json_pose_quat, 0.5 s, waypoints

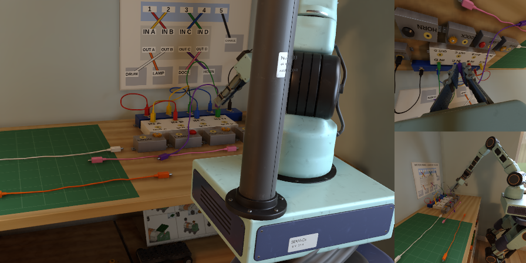R 618 -138 129, 55 34 -77, -52 86 1, 12. Base. Camera -597 453 501, 87 -37 -34, -37 -93 6
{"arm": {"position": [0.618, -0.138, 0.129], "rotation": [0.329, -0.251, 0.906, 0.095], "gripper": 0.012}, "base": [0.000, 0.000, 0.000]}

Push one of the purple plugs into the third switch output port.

{"arm": {"position": [0.657, -0.117, 0.086], "rotation": [0.345, -0.239, 0.902, 0.095], "gripper": 0.000}}
